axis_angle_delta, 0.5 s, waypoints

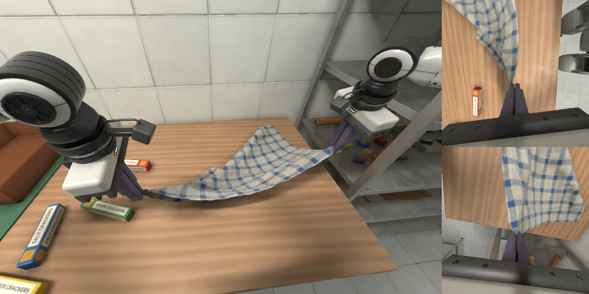R 473 -390 161, 14 -16 -98, 99 11 12, 2. L 371 161 167, 12 0 -99, -99 -10 -12, 2. Base. Head -6 43. Camera 152 -9 498, 73 -8 -68, -11 -99 0

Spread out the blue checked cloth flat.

right position: 3.0 0.6 11.0; rotation: 0.12 -0.96 -0.26 8.8; gripper: 0.1
left position: 6.2 -0.1 10.5; rotation: 0.01 -1.00 -0.02 8.4; gripper: 0.0
base: 0.0 0.0 0.0
